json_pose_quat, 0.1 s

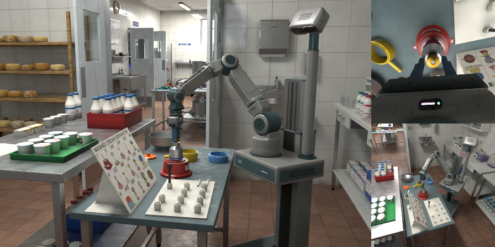R 463 -225 189, 0 0 -100, 68 73 0, 46. Base. Camera 1249 1441 609, -44 -88 -18, -89 45 0
{"arm": {"position": [0.463, -0.225, 0.189], "rotation": [0.000, 0.366, 0.931, 0.000], "gripper": 0.046}, "base": [0.000, 0.000, 0.000]}

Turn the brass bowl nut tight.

{"arm": {"rotation": [0.000, 0.209, 0.978, -0.001]}}
